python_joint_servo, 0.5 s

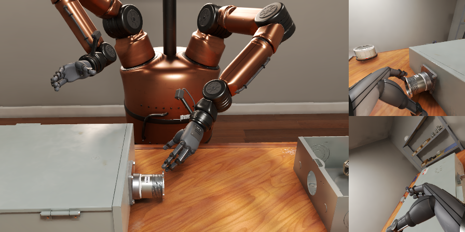R joints 35 34 24 143 1 -90 64, 496 -259 292, 95 32 5, 32 -94 -11, 81, tips 13 -10 103, 18 89 104, 3 90 105, -11 90 102. L joints 24 68 37 93 21 -10 -32, 602 -20 106, 1 -71 -71, -100 -1 0, 81, tips 13 11 103, 20 -89 104, 6 -84 106, -8 -34 55. Torso joints 107. Camera 1448 -23 634, -90 2 -44, 3 100 0
right.servo_j([0.612, 0.589, 0.414, 2.496, 0.025, -1.567, 1.125])
right.gripper.move(0.081)
right.move_thumb(0.013, -0.010, 0.103)
right.move_index(0.018, 0.089, 0.104)
right.move_middle(0.003, 0.090, 0.105)
right.move_ring(-0.011, 0.090, 0.102)
left.servo_j([0.424, 1.186, 0.653, 1.619, 0.373, -0.179, -0.555])
left.gripper.move(0.081)
left.move_thumb(0.013, 0.011, 0.103)
left.move_index(0.020, -0.089, 0.104)
left.move_middle(0.006, -0.084, 0.106)
left.move_ring(-0.008, -0.034, 0.055)
torso.move(0.107)

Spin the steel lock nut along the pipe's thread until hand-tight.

right.servo_j([0.612, 0.589, 0.414, 2.498, 0.025, -1.568, 1.125])
left.servo_j([0.370, 1.288, 0.620, 1.460, 0.359, -0.131, -0.562])
left.move_index(0.020, -0.090, 0.104)
left.move_middle(0.006, -0.090, 0.105)
